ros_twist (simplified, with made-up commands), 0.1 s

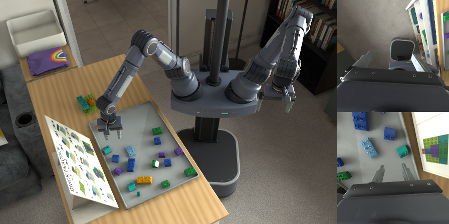R 405 -489 79, 0 0 -100, 21 -98 0, 48. L 387 219 310, 0 0 -100, 0 -100 0, 110. Base. Camera 1352 -136 1348, -66 -6 -75, -7 100 -1

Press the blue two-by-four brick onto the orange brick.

right_twist: {linear: {x: 0.191, y: 0.168, z: -0.029}, angular: {x: -0.03, y: -0.07, z: -0.25}}
right_gripper: {position: 0.048}
left_twist: {linear: {x: 0.000, y: 0.000, z: 0.000}, angular: {x: 0.00, y: 0.00, z: 0.00}}
left_gripper: {position: 0.110}
cmd_vel: {linear: {x: 0.000, y: 0.000}, angular: {z: 0.00}}
